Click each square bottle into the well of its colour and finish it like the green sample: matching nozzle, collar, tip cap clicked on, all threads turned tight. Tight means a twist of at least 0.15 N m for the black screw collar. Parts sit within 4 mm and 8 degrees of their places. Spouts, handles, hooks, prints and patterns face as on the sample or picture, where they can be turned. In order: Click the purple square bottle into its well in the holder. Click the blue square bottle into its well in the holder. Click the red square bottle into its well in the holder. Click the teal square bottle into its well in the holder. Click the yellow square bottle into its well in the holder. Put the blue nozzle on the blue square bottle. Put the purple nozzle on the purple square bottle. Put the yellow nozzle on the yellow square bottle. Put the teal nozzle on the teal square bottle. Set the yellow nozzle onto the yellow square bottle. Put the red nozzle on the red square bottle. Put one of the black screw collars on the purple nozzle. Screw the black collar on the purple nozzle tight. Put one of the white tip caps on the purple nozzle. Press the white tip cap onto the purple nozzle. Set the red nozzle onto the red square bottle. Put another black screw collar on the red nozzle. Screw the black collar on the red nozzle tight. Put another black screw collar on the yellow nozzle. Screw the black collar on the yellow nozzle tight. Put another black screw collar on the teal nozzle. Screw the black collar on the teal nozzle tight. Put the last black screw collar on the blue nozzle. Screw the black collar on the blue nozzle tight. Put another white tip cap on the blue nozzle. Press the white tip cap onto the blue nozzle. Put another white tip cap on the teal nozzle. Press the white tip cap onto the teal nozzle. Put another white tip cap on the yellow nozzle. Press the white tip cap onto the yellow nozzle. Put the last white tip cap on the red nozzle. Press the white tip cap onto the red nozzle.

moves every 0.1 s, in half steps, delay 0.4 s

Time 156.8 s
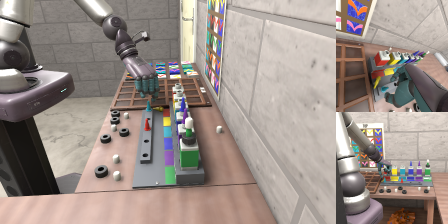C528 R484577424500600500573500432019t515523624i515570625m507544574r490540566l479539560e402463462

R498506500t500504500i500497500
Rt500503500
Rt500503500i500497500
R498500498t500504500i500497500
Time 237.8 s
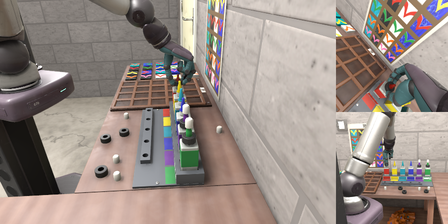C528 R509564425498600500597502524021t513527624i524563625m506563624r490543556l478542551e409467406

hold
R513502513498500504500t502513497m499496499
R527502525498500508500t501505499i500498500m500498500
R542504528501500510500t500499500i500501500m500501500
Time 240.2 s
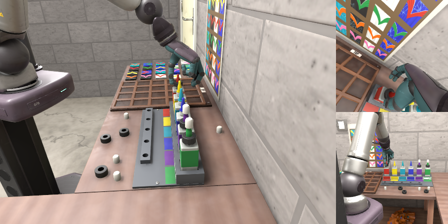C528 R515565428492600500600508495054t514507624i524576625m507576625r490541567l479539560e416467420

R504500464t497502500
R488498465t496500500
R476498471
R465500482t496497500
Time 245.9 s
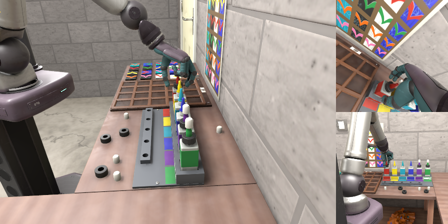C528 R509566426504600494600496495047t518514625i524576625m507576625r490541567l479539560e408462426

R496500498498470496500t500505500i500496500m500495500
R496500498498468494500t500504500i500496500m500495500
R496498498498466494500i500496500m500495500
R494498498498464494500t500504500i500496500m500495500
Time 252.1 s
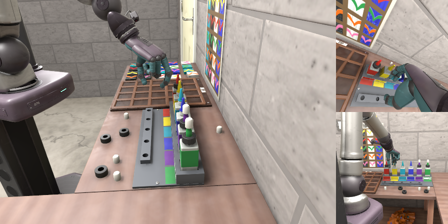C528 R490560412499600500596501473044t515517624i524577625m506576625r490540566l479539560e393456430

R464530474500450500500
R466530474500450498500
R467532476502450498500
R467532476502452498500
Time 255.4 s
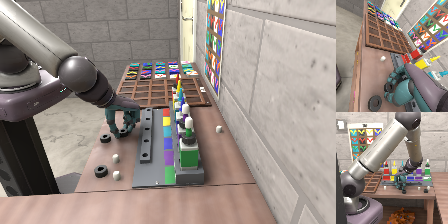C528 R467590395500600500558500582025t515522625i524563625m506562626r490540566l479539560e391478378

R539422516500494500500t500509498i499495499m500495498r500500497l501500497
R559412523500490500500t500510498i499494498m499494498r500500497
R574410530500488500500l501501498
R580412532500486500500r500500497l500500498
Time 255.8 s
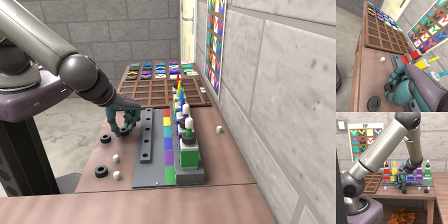C528 R469586396500600500557500582022t515525624i524563625m507562625r490540564l479539557e390476379

R582414531500488500500m500495498l500500498
R584416531500488500500r500501497l500500498
R586418533500486500500
R586422535500486500500
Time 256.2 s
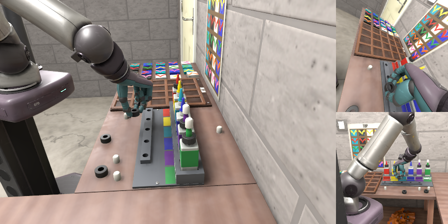C528 R478573399500600500553500585022t515525624i523562625m506562625r490540561l479540555e393473384

R588432535500486500500r500501498l500501499
R586444533500486500500
R570478526500488500500
R547506517r499501499l500501499
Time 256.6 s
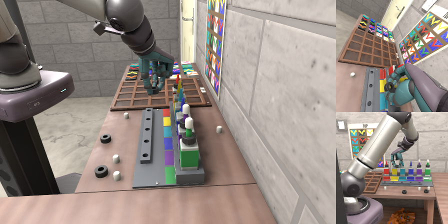C528 R493559404500600500546500589022t515525624i523562625m506562625r490541558l479540553e402474387

R521518509
hold
R500502500500500498500
hold
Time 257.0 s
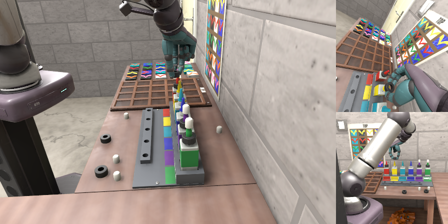C528 R507551409499600500539501592022t515525624i523562625m506562625r490542556l478541552e414478389

hold
R498510502
R498520506
R498536506
R498542504
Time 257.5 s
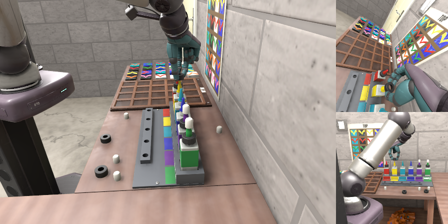C528 R509553410500600500538500592022t515525624i523562625m506562625r490542556l478541551e417481389

R498542500
R498534498t499510498r500501500
R498524498
R498516500500508500500
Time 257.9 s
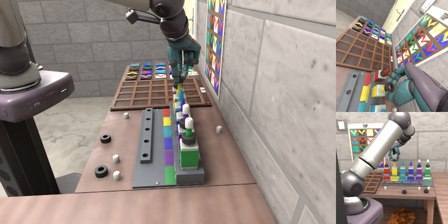C528 R509556411500600500538500592022t515525624i523562625m506562625r490542556l478541551e417482389

R498508502500546500500
R500504500500590500500t501512498
R500502500500622500500t502513497i499494499m500494498
R500502498500632500500t502515496
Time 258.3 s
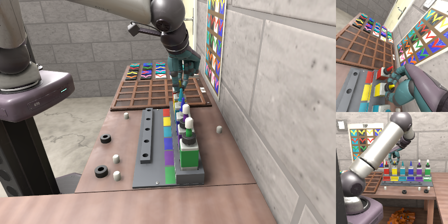C528 R509563411500600500538500592022t514525624i523562625m506562625r490543556l478541551e419484387

R500502498498622500500i499494498m500493497
R500502498498608498500
R500502498498592498500
R498500498500564498500
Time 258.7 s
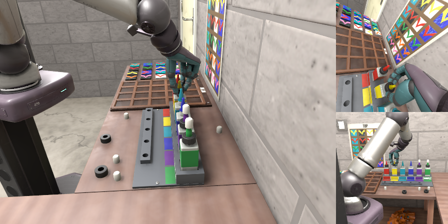C528 R510564411499600500578501562021t513525624i523561625m506562625r490543556l478541551e411472397

R498500500
hold
Rt503515497m500494498
hold
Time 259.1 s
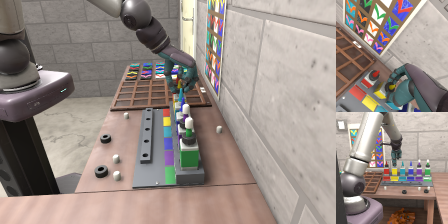C528 R510564410499600500600501504021t513525624i524561625m506561625r490543556l478541551e410464418

R500500502t503512498i499495499m500495499
R509500512500500504500t501505499i500498499m500498499
R523500523500500508500t500499500i500501500m500501500
R536502526501500512500t500498500i500504500m500503500
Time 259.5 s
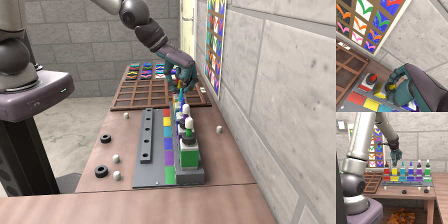C528 R510564410500600500600500495021t513525624i524561625m506561625r490543556l478541551e410463420

R545502524499498512500t501498499i500507500m500506500
R548502507t502497499i500513500m500513500r500500503l501498502
R548500491498498504500t501500499i500511501m500512500r500497506l501498505
R537500476500500502500i500508501r500499504l500499504
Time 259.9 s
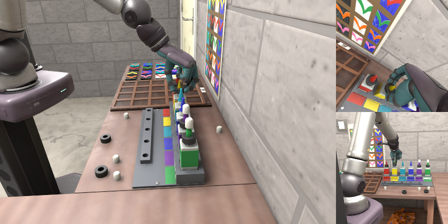C528 R511564411498600500600502495024t512521625i524560624m506561625r490543556l478541551e411464421

R526498464t497505499r500498504l500499503
R506498460t495505500r500498503l500500502
R490500459t491503500r500498503
R474500469t491499500r500500502l501500502
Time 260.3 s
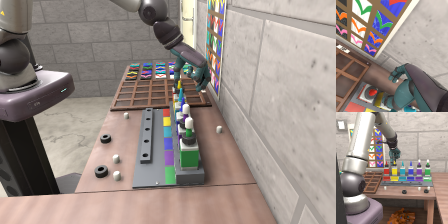C528 R520565414492600500600508495048t519511624i524574625m507575625r490541560l479539554e420468423

R463500484t493496500r500500502
R460500500t496493501l500500502
R463500514t499492501r500501501l500500502
R471500526t502492501r500501501
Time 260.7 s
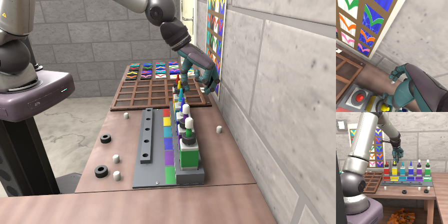C528 R522565408492600500600508494041t518520624i524576625m507576625r490539564l478539557e421469420

R484500535t505493501
R500500540t507496501
R514500537t509500501
R528500527t509504500
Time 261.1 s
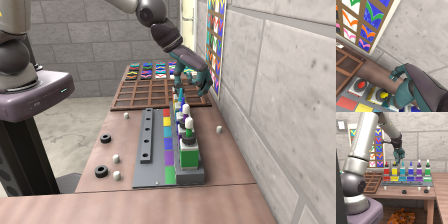C528 R515565407492600500600508495044t508517624i524576625m507576625r490540566l478539559e416467420

R535498514t507507500
R536498498t503509500
R531500482t500508500
R518500471t498506499
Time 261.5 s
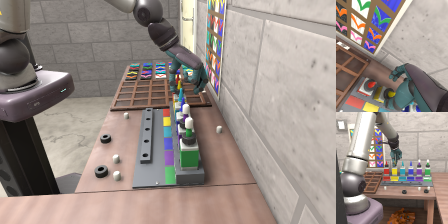C528 R515565412492600500600508495054t512507625i524576625m507576625r490540566l478539560e416466422

R506500464t497503499
R490498465t496500500
R478498469t496498500
R465500482t496495501
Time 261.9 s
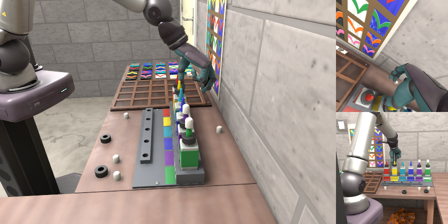C528 R522565413492600500600508495045t520516625i524576625m507576625r490540566l478539560e422470422

R460500492t496493501
R459502510t498490501
R465502524t501489501
R478502535t503490500
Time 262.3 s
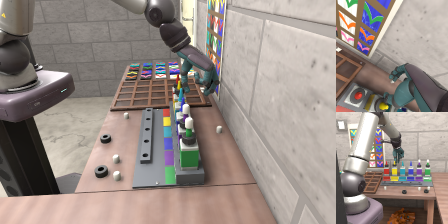C528 R521565408492600500600508495039t517522624i524576625m507576625r490540566l478539560e421470420

R492500540t506493500
R510500537t508498500
R524498531t507502501
R533498518t505505501
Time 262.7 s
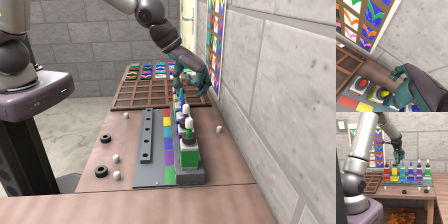C528 R515566408492600500600508495047t509514624i524576625m507576625r490540566l478539560e416466420

R534500504t503508500
R531500486t501509500
R523500475t499507500
R508498465t497505500
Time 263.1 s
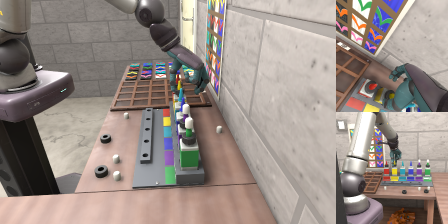C528 R516566413492600500600508495055t515506624i524576625m507576625r490540566l478539560e417467422

R496498464t496502500
R480498467t495500500
R468500474t494497500
R461502488t495494500
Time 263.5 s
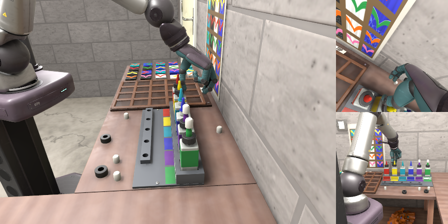C528 R522566412492600500600508495045t520515625i524576625m507576625r490540566l478539560e422470422

R458502502t496491500
R463502520t499489500
R470500530500500498500t502489500
R466498530493500488500t505492501
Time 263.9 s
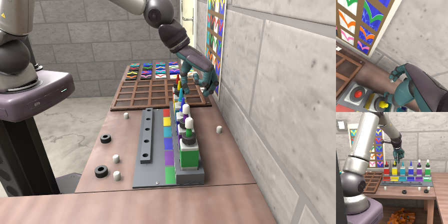C528 R521566407492600500600508495038t516523624i524576625m507576625r490540566l478539560e420469419

R455494521489500477500t507496501
R459492510489500477500t507500501
Rt502506500
Rt500507500
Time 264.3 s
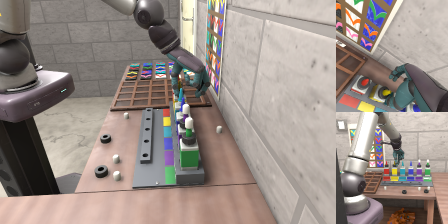C528 R515566408492600500600508495047t508514623i524576625m507576625r490540566l478539560e416467420

Rt499506500
hold
hold
hold
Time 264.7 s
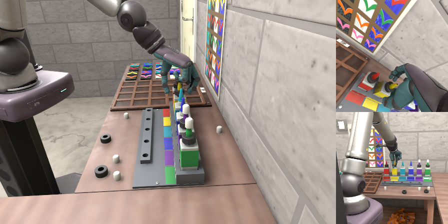C528 R509565411504600494600496495050t516511624i524576625m507576625r490540566l478539560e409463423

R521500511502500506500
R543502520505500514500
R553504523509498518500
R549506517509500520500
R540502502507500512500t500506500
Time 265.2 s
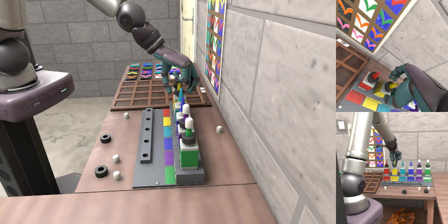C528 R509565411504600494600496495044t515517624i524576625m507576625r490540566l478539560e410463423

R535502490t499508499
R527498476t498507499
R518498467t497505499
R504498464
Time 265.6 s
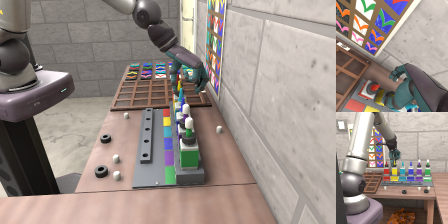C528 R516566414495600498600505495049t516511625i524576625m507576625r490540566l478539560e417466424

R490500465
R476500471t499499500
R467500482t499497501
R462500492t499495501
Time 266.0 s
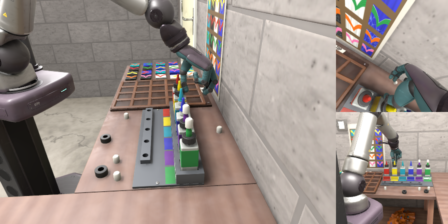C528 R522567412492600500600508495041t516520624i524576625m507576625r490540566l478539560e422470422

R460500506t500493501
R467500520t502491501
R472500532500500498500t504490501
R466496530493500488500t507492501
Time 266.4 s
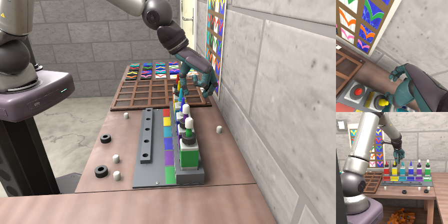C528 R519567406492600500600508495037t513524623i524576625m507576625r490540566l478539560e419468419

R457494520489500477500t509497501
R462492508489500477500t507501501
R476496501493500486500t501504500
Rt498504499
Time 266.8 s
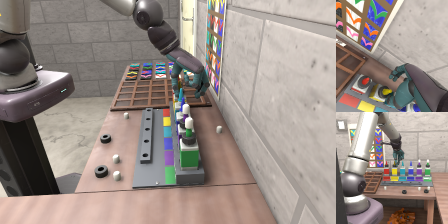C528 R514567408492600499600508495045t509516624i524576625m507576625r490540566l478539560e416467420

hold
hold
hold
hold
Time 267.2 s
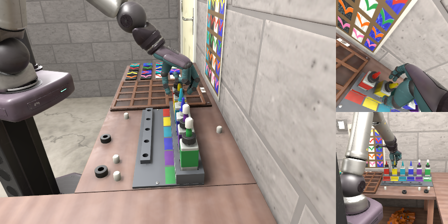C528 R509566410504600494600496495047t517514625i524576626m507576625r490540566l478539560e409463423

hold
R498496498
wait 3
R498500498500476500500t500504500i500495500m500496500e498506458
R498500498500452500500
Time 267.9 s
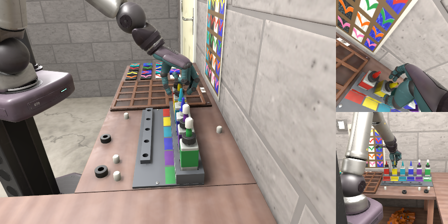C528 R509566410504600493600496495044t515517624i524576625m507576625r490540566l478539560e409463423

R496500496500430500500t500504500i500495500m500496500e492524386
R496498496502416500500t500504500i500495500m500496500
R498494498502416498500i500495500m500496500
R498494498502442498500t500503500i500494500m500496500
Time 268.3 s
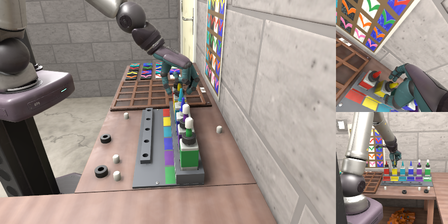C528 R509566411504600493600497502040t515519624i524573626m507574625r490540566l478539560e409463422

R498496498t500504500i500494500m500496500
R498498500500494500500i500499499m500496500
R498500500500502500500t500504500i500500499m500496500
R496500500500508500500t500504500m500501500
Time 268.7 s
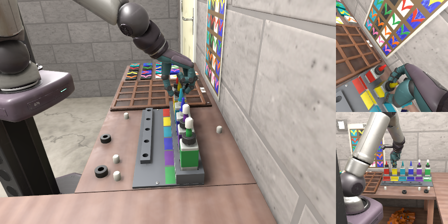C528 R509566410506600496589497546030t515523624i524568626m506569625r490540566l478539560e408468403

R496500500500514500500
R496500500500526500500t500504499i499497499m500496499r500500499
R498500500500540500500t501510497i499492498m499491497r500500497l501500498
R498500502500556500500t502513496i499492498m499490497
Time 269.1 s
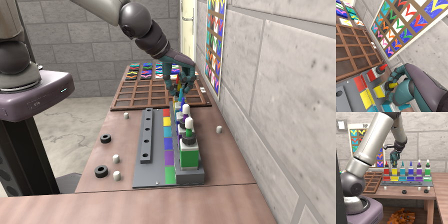C528 R509566410506600496586496551025t516527624i524567625m507566625r490540566l478539560e408470398

R498500500500566500500r500500497l501500497e505470596
R498500500500570500500r500500497
R498498500500570500500t504515496i498492498m500490497r500500497l501500497e515482617
R500498500500568498500t504517495i498491498m500489496r500500497
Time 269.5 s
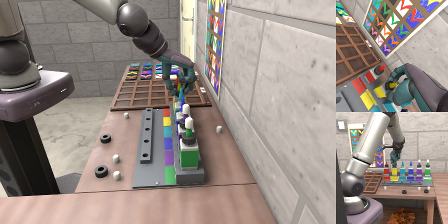C528 R509566410505600495595497532022t514529624i524566625m506566625r490540564l479539558e408466406

R500498500500568498500t506518495r500500497l500500498e519498623
R500498498500566498500l500500498e521506619
R500496498498554500500t509518495r500501497l500500498
R498496496498534500500m499488495l500501498
